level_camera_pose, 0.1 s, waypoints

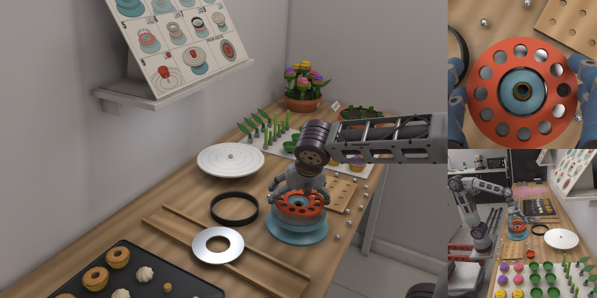R 189 558 779, 2 87 50, 100 0 -5, 112, tips 19 -71 147, 18 57 150, -18 71 147, -18 -73 146. Camera 652, -1 47 88, 100 2 0
R547639445502587550600500495112t500500500i500500500m500500500r500500500

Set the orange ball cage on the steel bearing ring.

R547640444503587550600500493113m500488503r500513504
